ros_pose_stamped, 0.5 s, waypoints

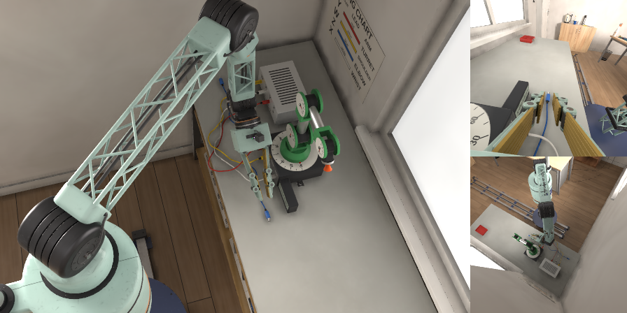R 226 -592 78, -80 -3 -59, -4 100 0, 23. Base. Camera -437 -209 1718, 44 -17 -88, -28 -96 5
pose: {position: {x: 0.2261, y: -0.5918, z: 0.0783}, orientation: {x: 0.020, y: -0.893, z: 0.009, w: 0.450}}
gripper: {position: 0.0228}
base: {forward: 0.0000, left: 0.0000, turn_left: 0.000}

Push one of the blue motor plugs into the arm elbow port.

pose: {position: {x: 0.1877, y: -0.5926, z: 0.0298}, orientation: {x: 0.006, y: -0.905, z: 0.003, w: 0.425}}
